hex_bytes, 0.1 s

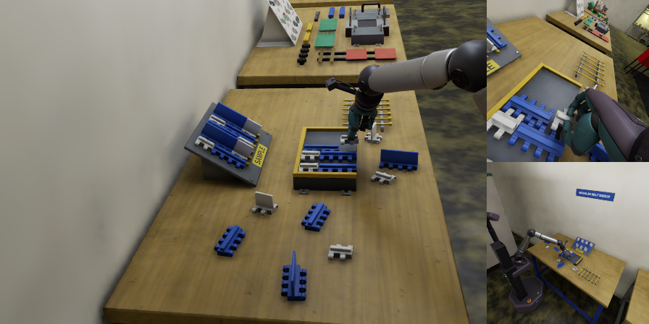R 247 688 1454, -23 97 -4, 18 9 98, 1, tips 18 35 106, 19 57 108, 6 45 65, -10 42 57, -22 42 52. Base. Camera 766, -3 45 89, 100 8 0

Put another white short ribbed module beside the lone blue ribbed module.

7FD80082680180D80DFFB800800800800800800800800800800800800800800800800800800
